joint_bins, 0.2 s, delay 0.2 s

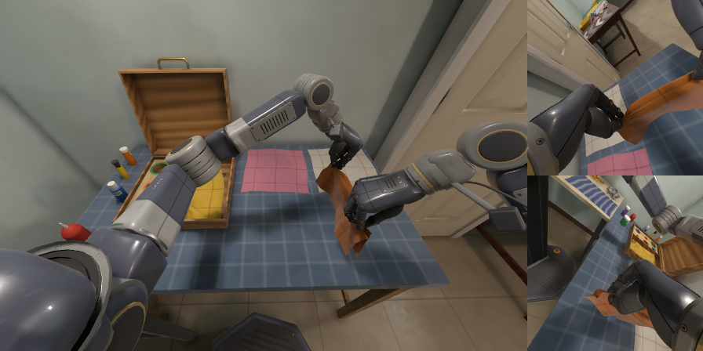R joints 53 80 -63 105 115 -93 -44, 367 -138 165, 0 0 -100, -19 98 0, 0, tips 14 36 123, 20 49 125, 4 51 125, -12 47 122, -28 49 109. L joints 4 85 -61 61 82 -76 -18, 556 -96 164, 0 -1 -100, -32 95 -1, 0, tips 14 -36 124, 23 -47 125, 4 -49 125, -13 -47 122, -28 -49 110. Torso joints 471. Base. Head 14 46. Camera 112 19 534, 67 17 -72, 25 -97 0

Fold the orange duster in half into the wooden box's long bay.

113 131 126 126 124 135 137 0 128 128 128 128 128 128 128 128 128 128 128 128 128 128 128 142 127 127 136 134 125 123 0 128 128 128 128 128 128 128 128 128 128 128 128 128 128 128 128 128 128 128 128 128
